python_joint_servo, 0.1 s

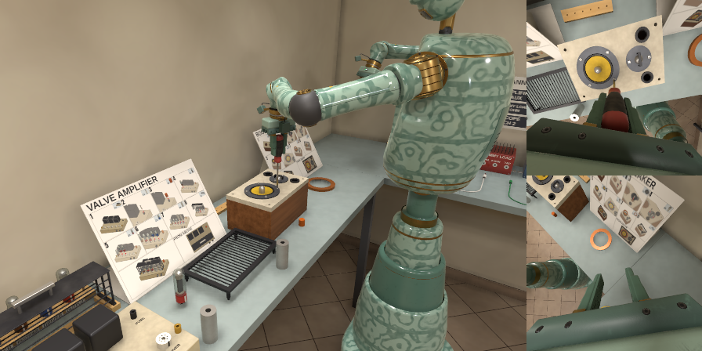R joints 53 86 -49 109 -100 85 -60, 404 -390 394, 24 38 -89, 83 -55 -1, 40. L joints 73 48 -79 100 111 -108 -120, 455 250 291, 1 0 -100, -43 -90 0, 29. Torso joints 498. Base. Camera -181 1318 735, 50 -77 -40, -84 -55 0
right.servo_j([0.921, 1.500, -0.854, 1.909, -1.754, 1.478, -1.055])
right.gripper.move(0.040)
left.servo_j([1.268, 0.844, -1.372, 1.749, 1.942, -1.879, -2.098])
left.gripper.move(0.029)
torso.move(0.498)
base.move(0.000, 0.000, 0.000)

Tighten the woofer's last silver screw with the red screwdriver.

right.servo_j([0.922, 1.498, -0.853, 1.908, -1.755, 1.480, -1.055])
left.servo_j([1.233, 0.836, -1.326, 1.739, 1.940, -1.910, -2.480])
left.gripper.move(0.000)
